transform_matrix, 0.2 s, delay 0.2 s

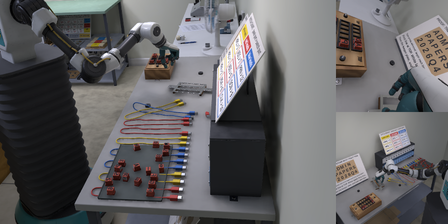R 509 -437 964, 1 -1 -100, 100 -1 1, 14, tips 15 27 124, 15 68 125, 7 44 74, -10 40 66, -21 39 60. Base. Camera -586 -1591 1570, 60 64 -48, 71 -70 -7
matrix: 0.009 1.000 0.006 0.509 1.000 -0.009 -0.007 -0.437 -0.007 0.006 -1.000 0.964; gripper: 0.014; thumb: 0.015 0.027 0.124; index: 0.015 0.068 0.125; middle: 0.007 0.044 0.074; ring: -0.010 0.040 0.066; little: -0.021 0.039 0.060
base: 0.000 0.000 0.000

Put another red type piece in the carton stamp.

matrix: -0.102 0.995 -0.001 0.492 0.995 0.102 0.005 -0.456 0.005 0.000 -1.000 0.964; gripper: 0.013; index: 0.015 0.067 0.125; middle: 0.007 0.043 0.074
